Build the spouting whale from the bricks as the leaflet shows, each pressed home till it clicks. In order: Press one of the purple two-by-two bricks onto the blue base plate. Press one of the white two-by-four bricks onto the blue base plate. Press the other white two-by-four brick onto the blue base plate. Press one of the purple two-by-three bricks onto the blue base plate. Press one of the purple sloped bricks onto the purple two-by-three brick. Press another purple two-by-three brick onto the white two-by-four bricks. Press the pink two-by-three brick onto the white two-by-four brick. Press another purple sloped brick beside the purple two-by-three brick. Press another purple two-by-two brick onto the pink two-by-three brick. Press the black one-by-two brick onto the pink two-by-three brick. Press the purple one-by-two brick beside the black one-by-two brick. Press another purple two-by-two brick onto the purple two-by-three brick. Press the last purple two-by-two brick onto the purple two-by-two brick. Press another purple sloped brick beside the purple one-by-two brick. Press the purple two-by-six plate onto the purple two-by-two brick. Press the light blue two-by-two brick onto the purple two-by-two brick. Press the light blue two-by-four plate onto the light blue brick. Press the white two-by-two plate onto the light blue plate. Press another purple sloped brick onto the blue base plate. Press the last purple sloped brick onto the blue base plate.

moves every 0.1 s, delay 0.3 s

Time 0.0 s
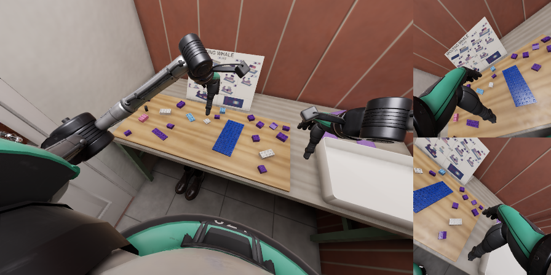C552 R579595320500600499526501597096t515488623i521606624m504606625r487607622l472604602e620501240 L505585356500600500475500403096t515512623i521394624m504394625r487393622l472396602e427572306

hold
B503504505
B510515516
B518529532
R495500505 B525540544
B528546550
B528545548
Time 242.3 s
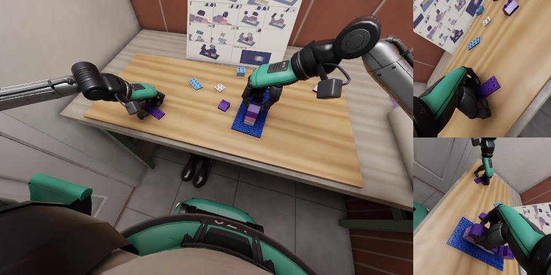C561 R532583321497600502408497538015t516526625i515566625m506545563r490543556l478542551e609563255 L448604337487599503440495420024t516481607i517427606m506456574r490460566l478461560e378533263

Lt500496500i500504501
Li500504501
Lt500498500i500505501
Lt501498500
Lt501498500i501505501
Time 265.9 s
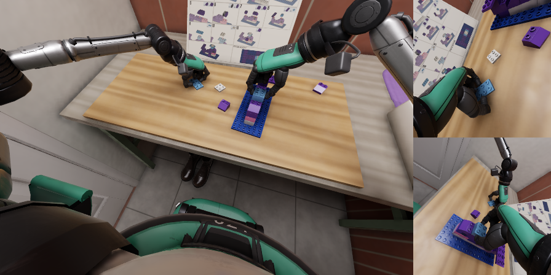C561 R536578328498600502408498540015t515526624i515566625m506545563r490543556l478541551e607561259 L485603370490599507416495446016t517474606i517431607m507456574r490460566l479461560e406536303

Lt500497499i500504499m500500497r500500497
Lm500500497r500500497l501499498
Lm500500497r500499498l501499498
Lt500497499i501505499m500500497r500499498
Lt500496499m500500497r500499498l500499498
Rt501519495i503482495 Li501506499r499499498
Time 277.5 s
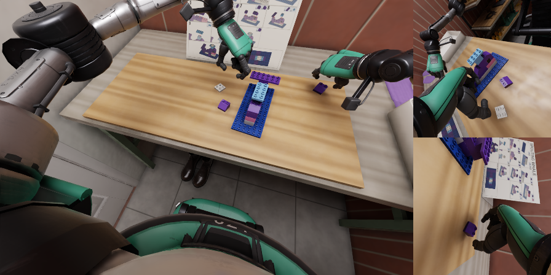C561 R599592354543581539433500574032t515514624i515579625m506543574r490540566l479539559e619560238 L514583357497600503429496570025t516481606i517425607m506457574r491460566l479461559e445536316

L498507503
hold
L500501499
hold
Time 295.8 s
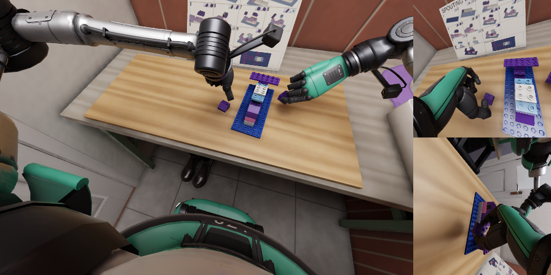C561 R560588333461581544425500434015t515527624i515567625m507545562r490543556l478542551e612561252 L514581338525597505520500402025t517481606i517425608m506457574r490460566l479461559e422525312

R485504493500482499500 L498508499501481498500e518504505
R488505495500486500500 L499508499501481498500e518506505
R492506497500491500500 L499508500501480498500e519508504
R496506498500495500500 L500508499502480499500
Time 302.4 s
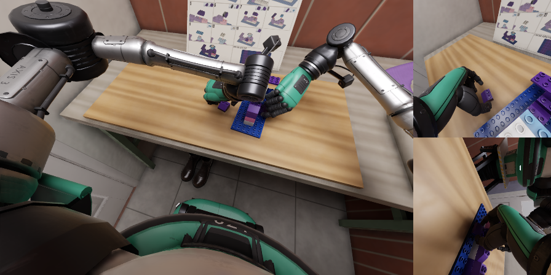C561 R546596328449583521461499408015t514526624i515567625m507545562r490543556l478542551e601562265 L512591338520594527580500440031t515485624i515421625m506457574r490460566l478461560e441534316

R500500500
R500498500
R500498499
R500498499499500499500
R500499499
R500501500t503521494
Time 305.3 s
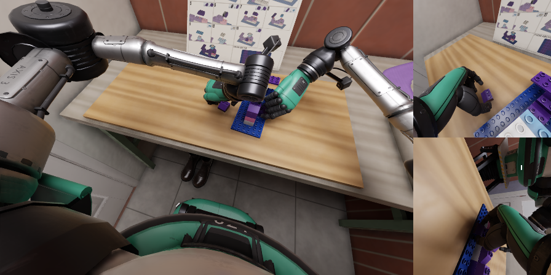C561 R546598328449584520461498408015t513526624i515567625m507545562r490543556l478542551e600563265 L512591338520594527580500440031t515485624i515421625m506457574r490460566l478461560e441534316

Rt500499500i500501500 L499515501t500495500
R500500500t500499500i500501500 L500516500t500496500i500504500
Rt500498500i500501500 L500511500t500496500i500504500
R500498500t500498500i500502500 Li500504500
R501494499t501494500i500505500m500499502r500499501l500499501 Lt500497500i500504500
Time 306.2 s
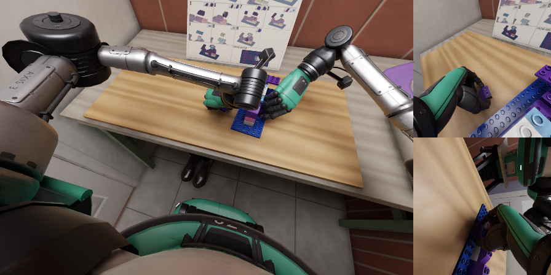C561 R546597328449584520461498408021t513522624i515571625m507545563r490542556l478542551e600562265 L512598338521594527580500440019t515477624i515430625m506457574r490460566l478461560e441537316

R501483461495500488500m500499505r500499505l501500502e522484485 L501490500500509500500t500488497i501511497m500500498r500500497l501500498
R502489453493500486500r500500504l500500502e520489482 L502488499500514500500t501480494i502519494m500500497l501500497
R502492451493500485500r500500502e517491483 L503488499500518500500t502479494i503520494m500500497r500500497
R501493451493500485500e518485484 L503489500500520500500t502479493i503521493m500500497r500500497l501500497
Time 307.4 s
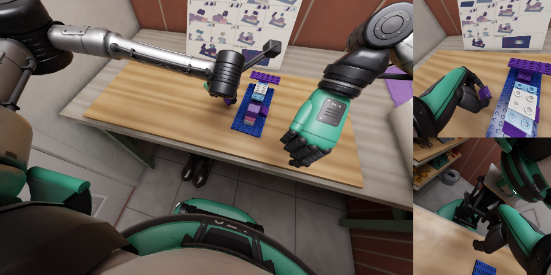C561 R551581282497600502460500408032t514514624i515579625m507543574r490540566l479539560e618548250 L517588338532594511534500406014t515474624i515433625m507457566r490460559l479461553e427528313

L510499500500520499500e490497496
L510500500500520499500
R500500500 L511501499500520500500i504521493m500499499r500498499l500499499
L510503500500520500500
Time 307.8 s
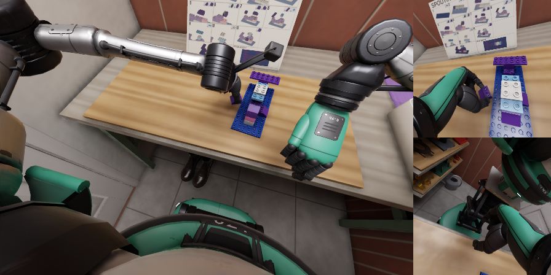C561 R551583279500600500461500408032t514514624i515579625m507543574r490540566l479539560e618548250 L522588337534594502505500400014t515474624i515433625m507456564r490459557l479460552e423527312

L509505500500519500500
L506506500500516499500
L504506500500512499500
L501506500500507500500
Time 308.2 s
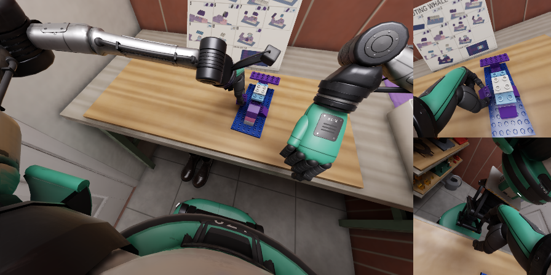C561 R551583279500600500461500408032t514514624i515579625m507543574r490540566l479539560e618549250 L527589337533594492476500403014t515473624i516433625m507455562r490457556l478459551e421528311

L500506500500503500500
L500505500500501500500e502499501
L500503500
L500502500
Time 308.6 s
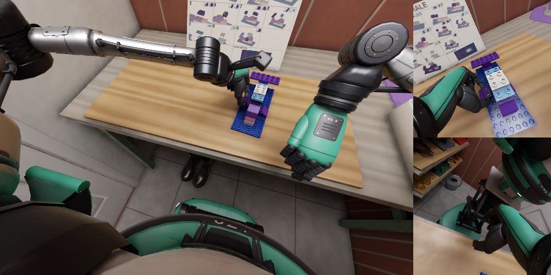C561 R551583279500600500461500408032t514514624i515579625m507543574r490540566l479539560e618548250 L528591337531594487462500407014t515473624i516433625m507455562r490457556l478459551e420529311

L500501500
hold
hold
hold
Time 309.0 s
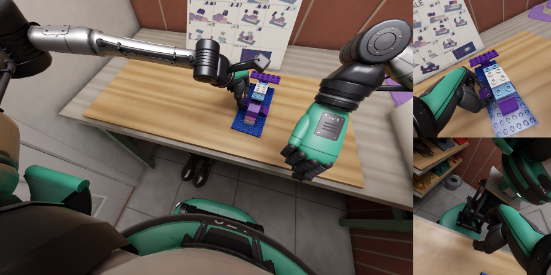C561 R551583279500600500461500408032t514514624i515579625m507543574r490540566l479539560e618548250 L528592337531594487461500408014t515473624i516433625m507455562r490457556l478459551e420528311

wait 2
L503502499500499499500
L505505498499498499500
L504505498
L502504499
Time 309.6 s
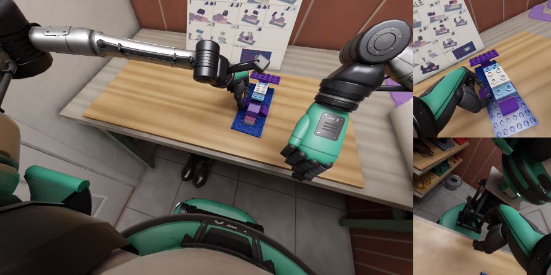C561 R551583279500600500461500408032t514514624i515579625m507543574r490540566l479539560e618548250 L528593336532594487462500408014t515473624i516433625m507455562r490457556l478459551e421528311

L500503500
L500504500
L500504500
L500504500
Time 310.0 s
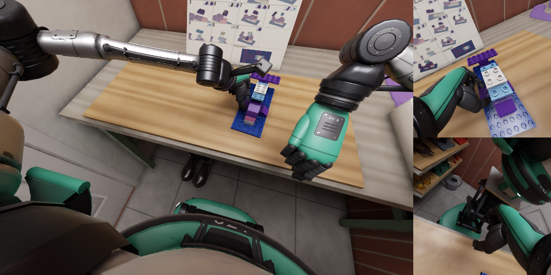C561 R551583279500600500461500408032t514514624i515579625m507543574r490540566l479539560e618548250 L530594336532594487463500407014t515474624i516433625m507455562r490457556l478459551e422530312

L500504500
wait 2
L500507500t503476493i502523493
L500509500t503476492i502523492
L500512500i503523492
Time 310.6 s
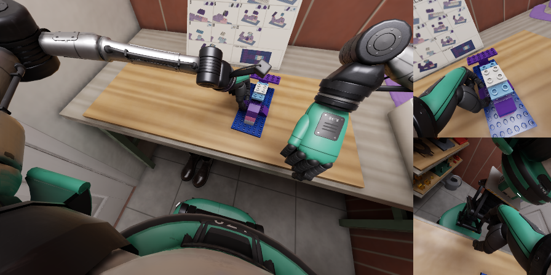C561 R551583279500600500461500408032t514514624i515579625m507543574r490540566l479539560e618548250 L530595336533594487463500407014t515474624i516433625m507455562r490457556l478459551e422530312

L500512500
L500512499
hold
L500507499
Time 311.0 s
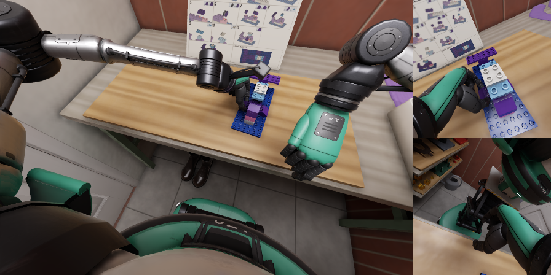C561 R551583279500600500461500408032t514514624i515579625m507543574r490540566l479539560e618548250 L530596337533593487463501407015t516474624i515434625m507455562r490457556l478459551e422531312

L499504499
L500503499
hold
hold
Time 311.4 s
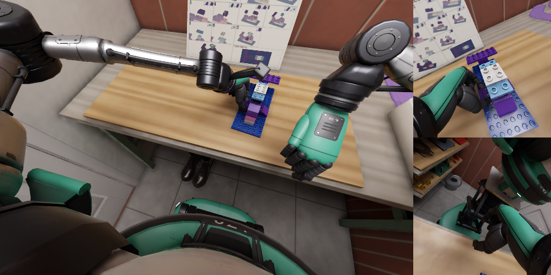C561 R551583279500600500461500408032t514514624i515579625m507543574r490540566l479539560e618548250 L530596336533594487463500407015t516474624i515434625m507455562r490457556l478459551e422531312

L500503499t501481495i503517495
Lt500494499i501506499
L500502499t500501500i500499500
L499501499t500501500
L500500499t500502500i500499500
L500498500t500502500i500499500
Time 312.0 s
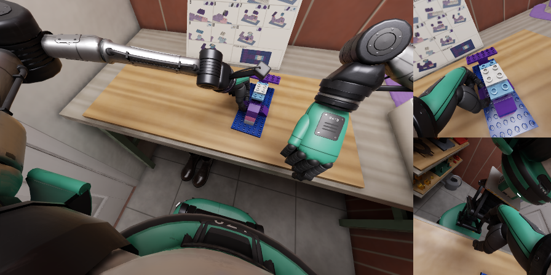C561 R551583279500600500461500408032t514514624i515579625m507543574r490540566l479539560e618548250 L530596336533594487463500407016t515475624i515433625m507455562r490457556l478459551e422531312

L499493500t500506500i500495500m500501502r500501501l500501501
L496487500t500509500i500489500m500501506r500501502e496491498
L488478499i500491500r500502506l500501504e487486494
L478471498m500500506r500501504e477484489
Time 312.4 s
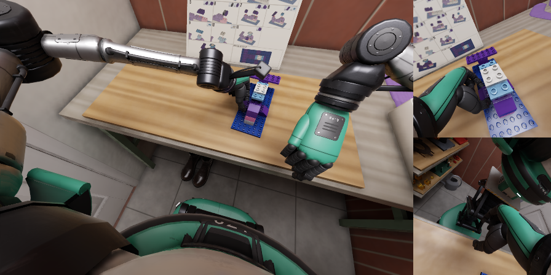C561 R551583279500600500461500408032t514514624i515579625m507543574r490540566l479539560e618548250 L529596336532594487463499407020t515477624i515430625m507455562r490457556l478459551e422531312

L464471496m500500506r500501507l501501506e465487481
L456476495e457492474
L458483496m500500503r500501503l501501504e461496473
L467492496r500500501
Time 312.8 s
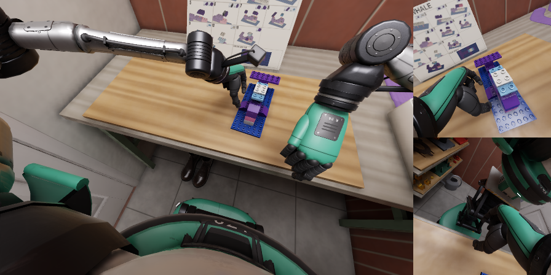C561 R551583279499600500461499408032t514514624i515579625m507543574r490540566l479539560e618548250 L521585335532594487463500407032t515486624i515421625m507456571r490459562l478460556e412525307

L480500497r500500501
L490504499
L496505500
hold
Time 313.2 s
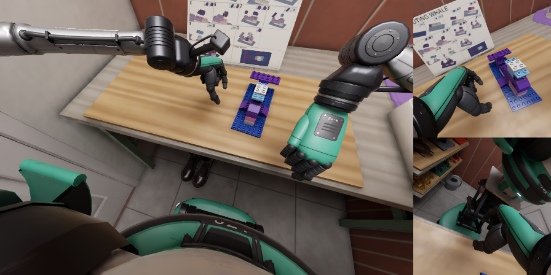C561 R551583279500600500461500408032t514514624i515579625m507543574r490540566l479539560e618548250 L507581334533594487463500407032t515486624i515421625m507456574r490460566l479461559e400525298

hold
hold
hold
hold
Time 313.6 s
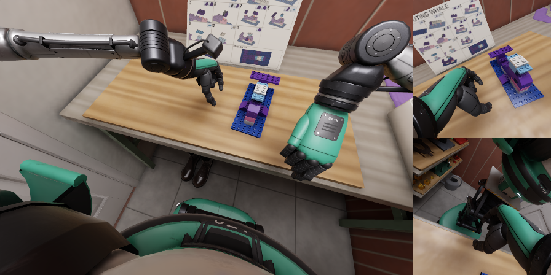C561 R551583279500600500461500408032t514514624i515579625m507543574r490540566l479539560e618548250 L506582334532594487463500407033t515486624i515421625m507456574r490460566l479461560e399525297

hold
hold
hold
hold
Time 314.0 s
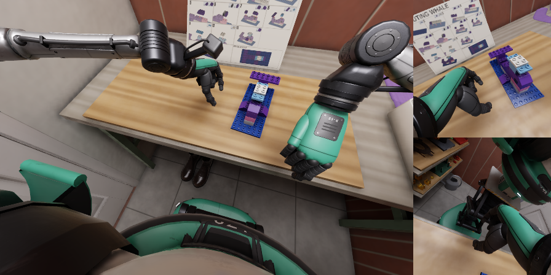C561 R551583279500600500461500408032t514514624i515579625m507543574r490540566l479539560e618548250 L506582334532594487463500407033t515486624i515421625m507456574r490460566l479461560e399525297

hold
hold
hold
hold
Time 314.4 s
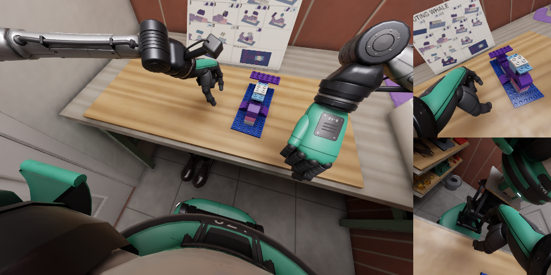C561 R551583279500600500461500408032t514514624i515579625m507543574r490540566l479539560e618548250 L506582334532594487463500407033t515486624i515421625m507456574r490460566l479461560e399525297

done
